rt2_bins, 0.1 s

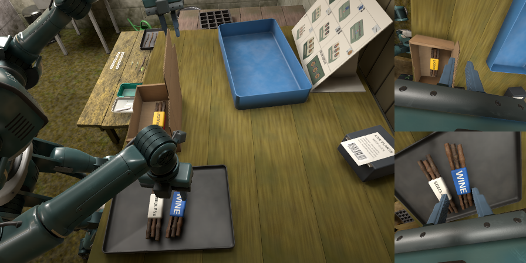R 524 -325 947, -1 0 -100, 95 -31 -1, 46. L 605 140 1103, 9 -12 -99, 98 -16 11, 22. Base. Camera 583 -596 1515, 5 62 -78, 98 -18 -8

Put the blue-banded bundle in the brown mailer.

0 128 128 116 128 127 128 148 128 128 128 128 128 128 204 128 128 128
